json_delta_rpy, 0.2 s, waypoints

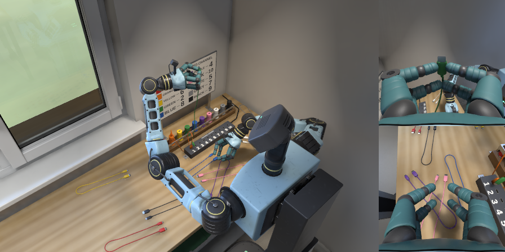R 394 -103 115, 13 70 -71, 98 -18 0, 21, tips 18 -19 131, 19 18 131, -19 19 131, -19 -19 131. L 486 -64 566, -32 -95 0, -95 32 0, 10, tips 19 13 108, 19 -13 108, -19 -6 109, -19 7 109. Base. Camera -286 624 1294, 56 -44 -70, -64 -77 -2

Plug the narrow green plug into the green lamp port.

{"right": {"position": {"x": 0.1, "y": -0.3, "z": 0.1}, "rotation": {"roll": 0.0, "pitch": 0.1, "yaw": -0.1}, "thumb": {"thumb_x": 0.0, "thumb_y": -0.1, "thumb_z": 0.0}, "index": {"index_x": 0.0, "index_y": 0.1, "index_z": 0.2}, "middle": {"middle_x": 0.0, "middle_y": -0.5, "middle_z": 0.3}, "ring": {"ring_x": 0.0, "ring_y": 0.4, "ring_z": 0.3}}, "left": {"position": {"x": -35.8, "y": 24.4, "z": -13.0}, "rotation": {"roll": 0.3, "pitch": 0.2, "yaw": -5.7}, "grip": 0.00, "thumb": {"thumb_x": 0.0, "thumb_y": -1.2, "thumb_z": -0.5}, "index": {"index_x": 0.0, "index_y": 3.1, "index_z": -1.9}, "middle": {"middle_x": 0.0, "middle_y": 4.6, "middle_z": -3.3}, "ring": {"ring_x": 0.0, "ring_y": -4.7, "ring_z": -2.9}}, "base": {"forward": 0.1, "left": 0.1, "turn_left": 0.0}}
